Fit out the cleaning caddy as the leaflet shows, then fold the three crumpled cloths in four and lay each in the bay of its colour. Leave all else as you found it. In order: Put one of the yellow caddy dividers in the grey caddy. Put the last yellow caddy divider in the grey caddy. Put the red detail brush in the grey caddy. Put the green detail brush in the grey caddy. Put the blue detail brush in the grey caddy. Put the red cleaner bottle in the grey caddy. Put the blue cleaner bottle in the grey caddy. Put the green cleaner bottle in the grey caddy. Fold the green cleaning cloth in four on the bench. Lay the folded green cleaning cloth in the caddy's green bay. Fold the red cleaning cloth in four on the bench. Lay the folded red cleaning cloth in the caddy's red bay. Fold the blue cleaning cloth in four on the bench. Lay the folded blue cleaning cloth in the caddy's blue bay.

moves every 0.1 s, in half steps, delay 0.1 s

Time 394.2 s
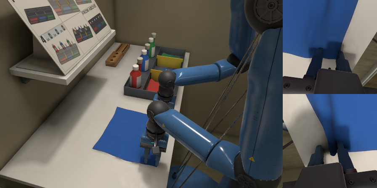C538 R530675426500600500403500525039e607606446 L516675369496599484597500476038e570607319

R506504499 L504502498
R506504499 L504502498
L504502498
hold
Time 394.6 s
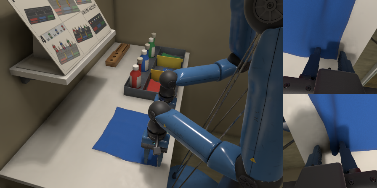C538 R531675426499600500403499525041e608605447 L517675368496599484597500476040e571606318

R503502500500500497500
hold
hold
R500498500 L500496497
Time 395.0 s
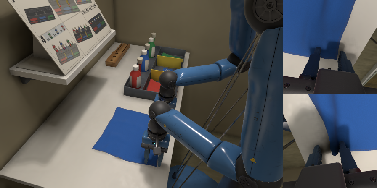C538 R531675426500600500403500524040e608605447 L517675368496599484597500476040e571606318

R500492500498500499503 L498490499500500500503
R496480502 L496480502501500498500
R490470502500500500500 L490470502504500498500
R478464505 L478464505507500498500
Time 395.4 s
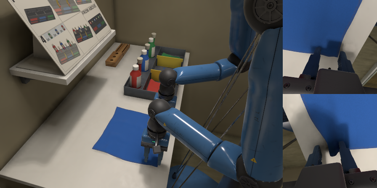C538 R531672426500600499403500525040e608605446 L516672368496599485597500476040e571606318

R467460509 L467462509507500498500
R454462511 L453462513507500498500
R442464514 L442466514510500498500
R435466516 L435466516510500498500
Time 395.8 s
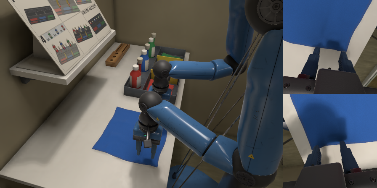C538 R523664428500600499403500525043e602607444 L508663370498600491597500476043e570607322

R435466516 L435466516510500498500
R440470515 L440470515508500499500
R450474513 L451476512507500498500
R465480507 L467482509506500499500
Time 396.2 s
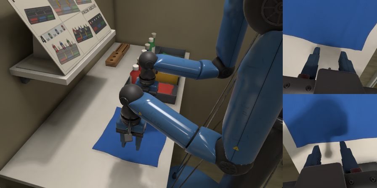C538 R509657431500600499403500524043e589609440 L494657374500600498597500476043e562609331

R478488505 L478488505503500500500
R490494502 L489494504
hold
hold
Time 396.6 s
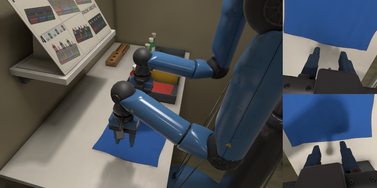C538 R505654432500600500403500524043e583609440 L490654375501600500597499476043e557609334

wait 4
L502500501
hold
hold
L500500500
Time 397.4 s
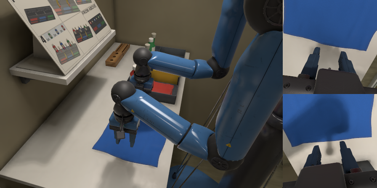C538 R505654432500600500403500525043e583609440 L490655375500600500597500476043e557609334

R500502500 L500502500
R500508500 L499508502
R502516501500502500500 L499516502
R503528503 L497528500500502500500
R504540501500504500500 L496540502500504500500
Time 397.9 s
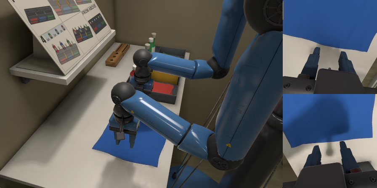C538 R505656432500600500403500525043e583609440 L490656375500600500597500476043e557609334

R504550501500504500500 L496550502500506500500
R504554501500504500500 L495554503502506501500
R503550503500504500500 L496550502
R503544503500504500500 L499542502500502500500
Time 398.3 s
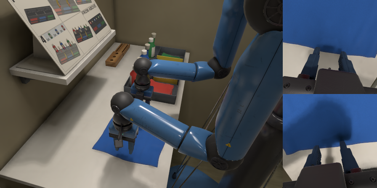C538 R506667433500600500404500528043e585609440 L489667376500600500596500472043e557609334

R502532501 L499532502
R502522501 L499522502
R502514501 L500514500
R500510500 L500508500
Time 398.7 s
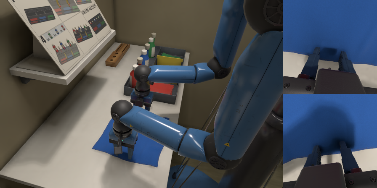C538 R506674433501600500404501529043e585609440 L489675376501600500596499471043e556609335

L500506500
R500504500500500500500
hold
hold
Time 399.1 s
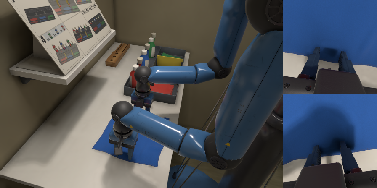C538 R506675433500600500404500529043e585609440 L489675376500600500596500471043e556609335

R501504498500500500497 L500506500500500500497
hold
hold
R500504500498500499497 L500506500500500500497
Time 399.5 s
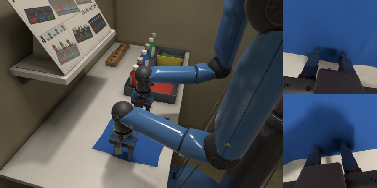C538 R506675433499600500404499530042e585609440 L489675376500600500596500471041e557609335

R500504500498500499497
hold
hold
hold
R500504500501500498497 L501506498500500497497
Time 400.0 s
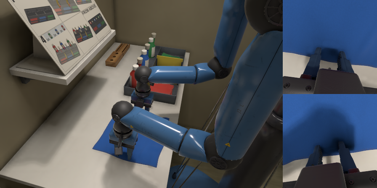C538 R506675433500600499404500530038e585609440 L489675376500600500596500471038e557609335

hold
R500504500500500500497 L501506498500500500497
hold
R502504501500500500497 L501506498500500500497
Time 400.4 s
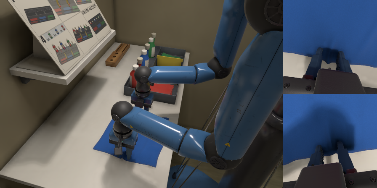C538 R506675433500600500405500530033e585609440 L489675376500600500596500471033e557609335

hold
R500504500498500499497 L500506500498500499497
hold
R500504500501500498497 L500506500500500500497
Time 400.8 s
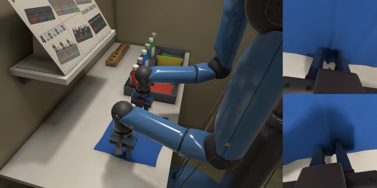C538 R506675433500600499405500530027e585609440 L489675376500600500596500471027e556609335

hold
hold
L501506498
R500504500498500499497 L501506498500500497497
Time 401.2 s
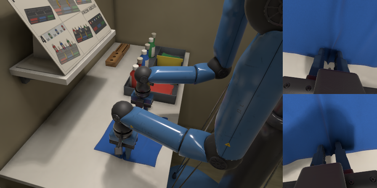C538 R506675433500600500405500530025e585609440 L489675376500600500596500471025e557609335

hold
R500504500500500500497 L500506500500500500497
hold
R503504500
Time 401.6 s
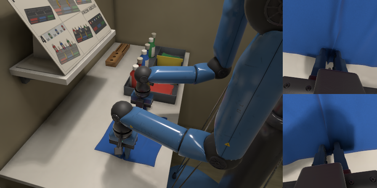C538 R506675433499600500405500530019e585609440 L489675376500600500596500471020e556609335

L501506498
R502504501498500499497 L501506498498500499497
hold
R500504500501500498497 L501506498500500500497
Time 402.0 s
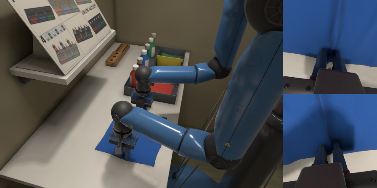C538 R506675433499600499405500530017e585609440 L489675376500600500596500471017e556609335

hold
L501506498500500500497
hold
R500504500498500499497 L500506500500500497497
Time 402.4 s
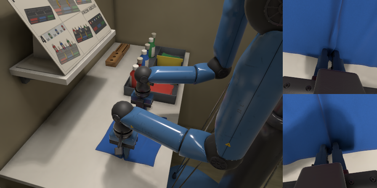C538 R506675433500600500405500530014e585609440 L489675376499600500596501471012e557609335

hold
R503504500500500500497 L501506498500500500497
hold
R503504500500500500497 L501506498500500500497
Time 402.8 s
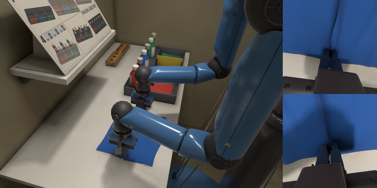C538 R506675433499600500405499530010e585609440 L489675376500600500596500471005e557609335

hold
L501506498498500499503
R500506500
hold
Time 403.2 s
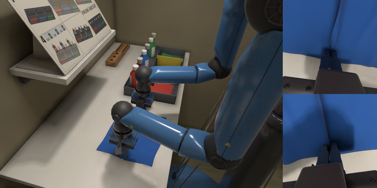C538 R506675433499600500405499530007e586609440 L489675376500600500596500471004e557609335

hold
R500500500 L500500500
hold
hold
hold
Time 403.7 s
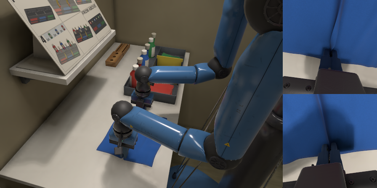C538 R506675433499600500405499530007e585609440 L489675376500600500596500471004e556609335

hold
L500502500500500500497
hold
hold
R500502500 L500502500500500500506
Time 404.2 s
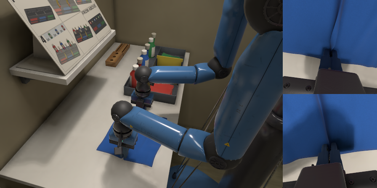C538 R506675433499600500405500530007e585609440 L489675376500600500596500471004e556609335

hold
hold
hold
hold
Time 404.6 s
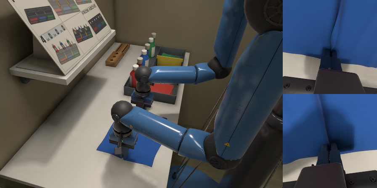C538 R506675433499600500405499530007e585609440 L489675376500600500596500471003e556609335

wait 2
R497496500 L497496500502500501500
R497488500500500503500 L497488500
R498474499502500504500 L499474502500500503500
R500464500502500504500 L500462500501500506500
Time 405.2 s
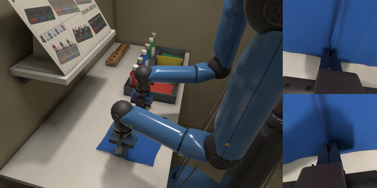C538 R505674433499600500405499530006e586609440 L488674376500600500596501471003e557609335

R499454502502500504500 L500454500502500507500
R499448502503500505500 L499448502502500507500
R494446501502500507500 L493446502501500506500
R492448501502500507500 L486448504502502507500
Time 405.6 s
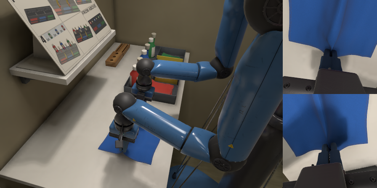C538 R505664433495600502405495530007e588609440 L488664377495600502595506471003e559609333

R486450504502502507500 L481450507504502508500
R482452506504502508500 L477452509504502508500
R478454508502502510500 L473454511504504508500
R474458510502504510500 L467458512502504510500
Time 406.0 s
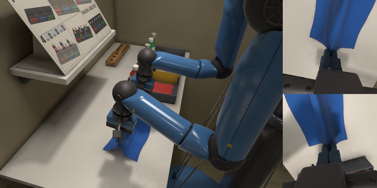C538 R502653434489599504405488531007e587609440 L484653378489599504595512470003e557609334

R470464511505504509500 L463464513502504510500
R464470512505504509500 L458470517504504511500
R459478512504504511500 L449478518504504511500
R454484514504506511500 L446484518504504511500
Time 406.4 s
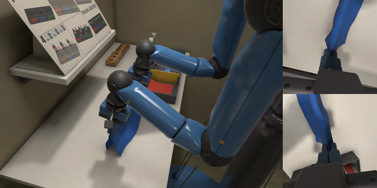C538 R496645436482598507408481533006e583609440 L476645381482598507592519467003e552609337

R453486516504506511500 L444486521505506512500
R453486516504504511500 L444488521504506511500
R459490515505504509500 L449488518504504511500
R464492512504504508500 L457488514504504508500
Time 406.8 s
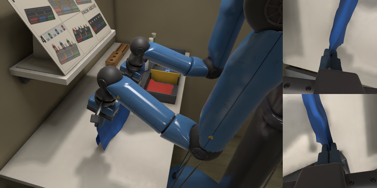C538 R486641440474596510411472536006e577609439 L464642385475596510589528464003e545608341

R475492508502502507500 L471492510502502507500
R485494506502502504497 L482496506502502504500
R493498502 L492498504
hold
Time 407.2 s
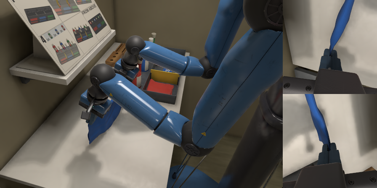C538 R480640442470594513413467537005e573609439 L457640388470595513587532463003e541608343

R500500500499500502506
hold
R503498500500500500500
hold
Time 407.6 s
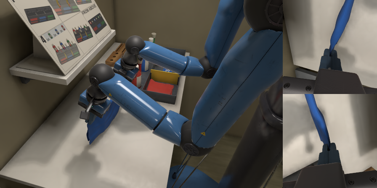C538 R479640442469594513413467537004e573609439 L456640388470595513587533463003e541608343

R500500500
hold
hold
hold
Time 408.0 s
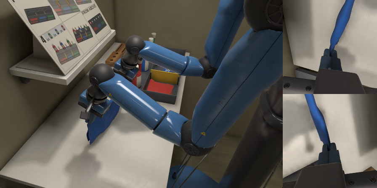C538 R479640442470594513413467537004e573609439 L456640388470595513587533463003e541608343

hold
hold
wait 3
R504502498 L504502498
R509504495 L508504496
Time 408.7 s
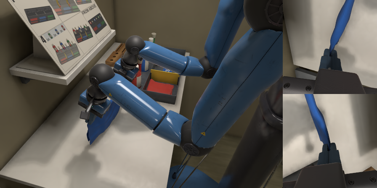C538 R479640442470594513413467537004e573609439 L456640388470595513587533463003e541608343

R516508493 L515508494500500503500
R523512491502500501500 L523512491
R529516487 L529518487
R533520486500500503500 L533520486502500501500
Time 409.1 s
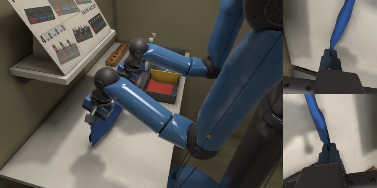C538 R483642440469594514413466537004e577609439 L460642386469594513587534463003e545608341

R534522487500500503500 L536522485502500504500
R536524485502500504500 L536522485502500504500
R537524484502500504500 L537524484502500504500
R540526484502500507500 L540528484503500505500
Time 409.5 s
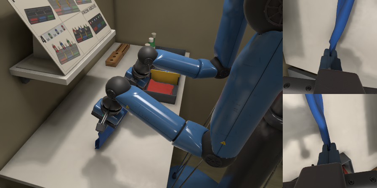C538 R491647437467593515414464537004e586609440 L468647383467593514586536463003e554609336

R540528484502500507500 L540528484502500507500
R538530485502500507500 L540530484502500507500
R536532485502500507500 L537532484504500508500
R536534485504500508500 L536534485504500508500
